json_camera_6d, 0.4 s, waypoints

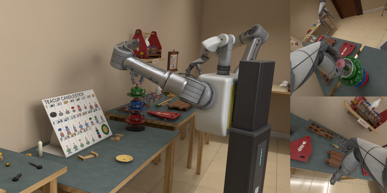R 353 -140 2126, -5 98 18, -76 -15 63, 104, tips 9 -10 133, 25 112 135, 7 113 135, -11 113 131. L -51 -95 1876, -5 98 18, -78 7 -62, 33, tips 14 -26 134, 26 -74 135, 7 -75 135, -11 -46 60. Base. Camera 570, 5 -98 -19
{"right": {"position": [0.353, -0.140, 2.126], "rotation": [-0.646, 0.108, -0.756, -0.762, -0.155, 0.629], "gripper": 0.104, "thumb": [0.009, -0.010, 0.133], "index": [0.025, 0.112, 0.135], "middle": [0.007, 0.113, 0.135], "ring": [-0.011, 0.113, 0.131]}, "left": {"position": [-0.051, -0.095, 1.876], "rotation": [0.618, 0.168, -0.768, -0.785, 0.072, -0.616], "gripper": 0.033, "thumb": [0.014, -0.026, 0.134], "index": [0.026, -0.074, 0.135], "middle": [0.007, -0.075, 0.135], "ring": [-0.011, -0.046, 0.060]}, "base": [0.000, 0.000, 0.000]}

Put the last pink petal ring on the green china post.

{"right": {"position": [0.353, -0.140, 2.126], "rotation": [-0.646, 0.107, -0.756, -0.762, -0.155, 0.629], "gripper": 0.104, "thumb": [0.009, -0.010, 0.133], "index": [0.025, 0.112, 0.135], "middle": [0.007, 0.113, 0.135], "ring": [-0.011, 0.113, 0.131]}, "left": {"position": [-0.052, -0.072, 1.880], "rotation": [0.618, 0.168, -0.768, -0.785, 0.072, -0.616], "gripper": 0.018, "thumb": [0.016, -0.044, 0.130], "index": [0.025, -0.065, 0.133], "middle": [0.007, -0.068, 0.133], "ring": [-0.011, -0.046, 0.061]}, "base": [0.000, 0.000, 0.000]}
